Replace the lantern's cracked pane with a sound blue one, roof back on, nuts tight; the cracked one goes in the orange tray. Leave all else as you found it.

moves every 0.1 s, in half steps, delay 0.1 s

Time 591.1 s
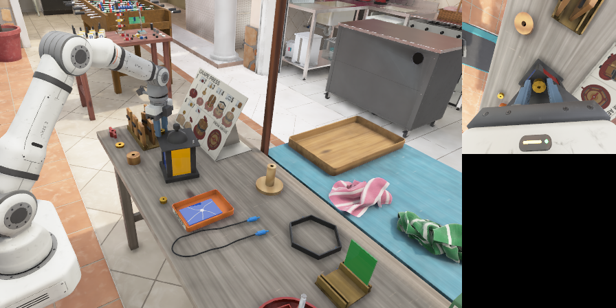C533 R434663532500600500535500594032e396565457

R500498500499390502500
R500500500500392500500
R500500500500392500500
R500500500498392499500
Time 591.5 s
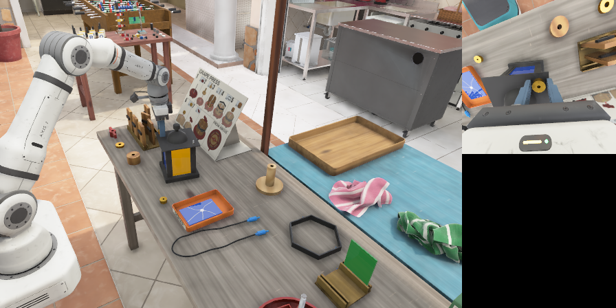C533 R434663532500600500458499591032e396565457

R500500500497392500500
R500500500499392502500
R501498498499392502500
R501498498500392500500
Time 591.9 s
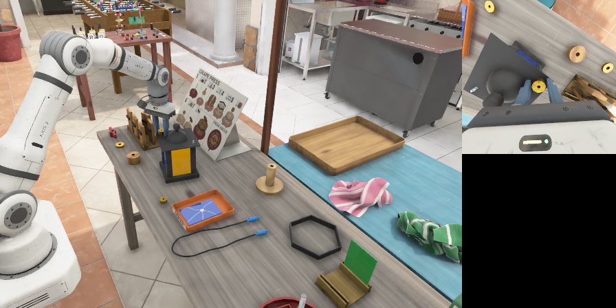C533 R434663532500600500406500535032e396565457

R500500500500390500500
R498500499500390500500
R498500499500392500500
R500498500500392500500
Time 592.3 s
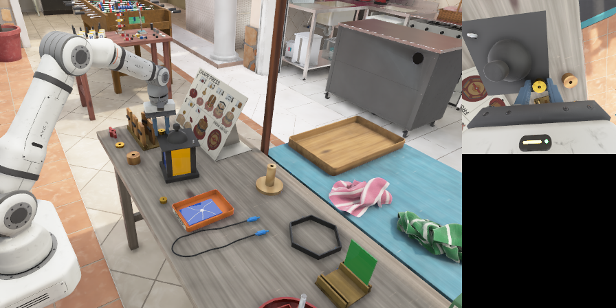C533 R434663532500600500409500458032e396565457

R500500500497392500500
R500500500497398500500
R500500500500434500500
hold
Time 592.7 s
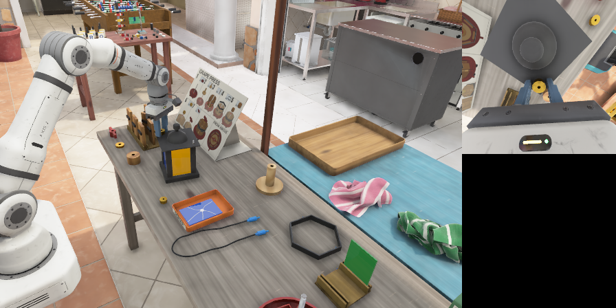C533 R434663532500600499464499407032e396565457

hold
R500500500500500500500
hold
R500500500500500500468
hold
